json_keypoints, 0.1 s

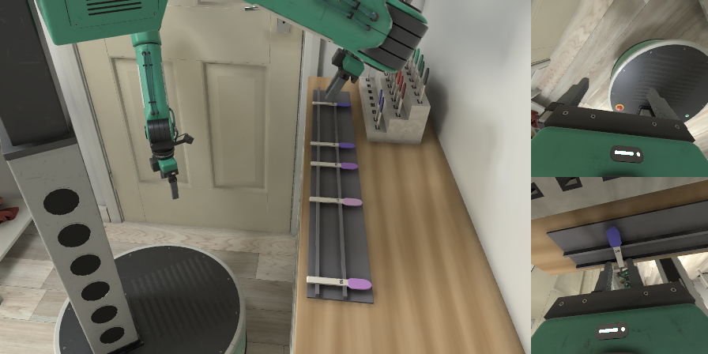R 579 -26 888, -35 25 -90, -57 -82 -1, 27. L 175 253 526, 0 0 -100, -2 -100 0, 110. Camera -77 -839 1412, 39 68 -62, 88 -48 1
{"right": {"points": [620.3, -55.8, 996.7, 592.3, -6.5, 888.4, 565.4, -45.0, 888.0]}, "left": {"points": [174.9, 253.1, 645.8, 174.1, 187.9, 525.9, 176.1, 317.9, 525.8]}}

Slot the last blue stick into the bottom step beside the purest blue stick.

{"right": {"points": [625.2, -59.1, 991.0, 592.9, -6.5, 885.5, 566.1, -45.0, 885.0]}, "left": {"points": [174.8, 253.0, 645.8, 174.1, 187.9, 525.9, 175.9, 317.9, 525.8]}}
